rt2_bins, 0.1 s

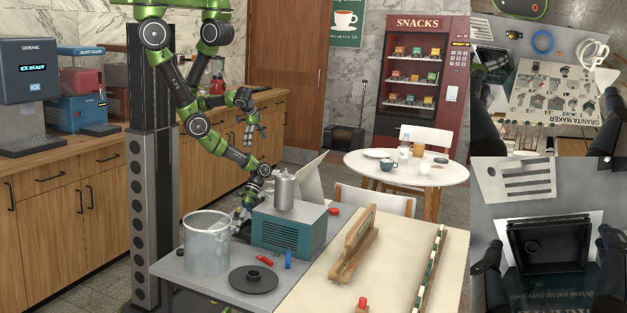R 382 0 802, -10 0 -100, 0 100 0, 126, tips 0 -82 141, 12 81 143, -12 81 143. L 270 285 1081, 20 1 -98, -4 100 0, 126, tips 0 94 133, 12 -95 134, -12 -94 134. Base. Camera 1189 -1554 1623, -47 84 -29, 87 50 3

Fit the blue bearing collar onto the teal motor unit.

0 124 120 139 128 126 128 0 128 128 128 128 128 128 128 128 128 127 125 107 128 115 129 0 128 124 130 128 131 130 128 131 130 128 128 128
